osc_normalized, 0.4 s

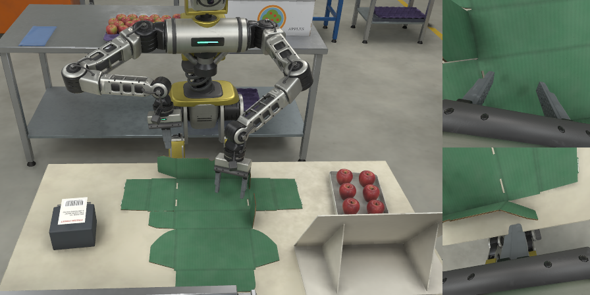R 340 -156 116, 13 8 -99, -8 -99 -9, 0. L 524 37 44, 18 -9 -98, -42 -91 0, 75. Base. Camera 1730 -169 1062, -81 12 -57, 12 99 3

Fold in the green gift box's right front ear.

[-0.139, -0.062, -0.344, -0.011, -0.130, -0.006, 1.00, -0.008, 0.001, -0.226, 0.006, -0.001, -0.004, -0.36, 0.000, 0.000, 0.000]
